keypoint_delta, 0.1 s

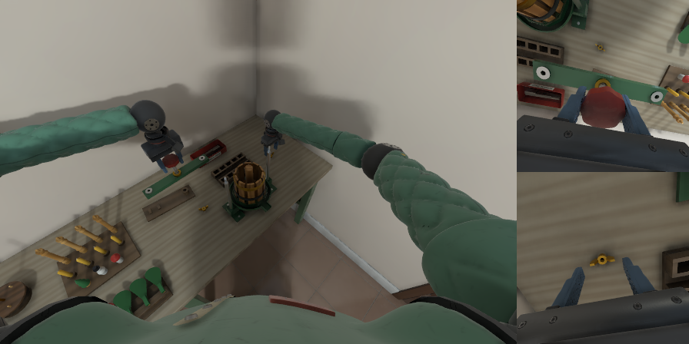R 71 811 769, 0 100 0, -73 0 -69, 62. L -306 567 468, 0 100 -1, -72 -1 -69, 53. Base. Head 0 52. Camera 863, 0 79 61, 100 0 0

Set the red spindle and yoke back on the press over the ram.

R500500500 L520448503509501511491500493 B500500500 E500499
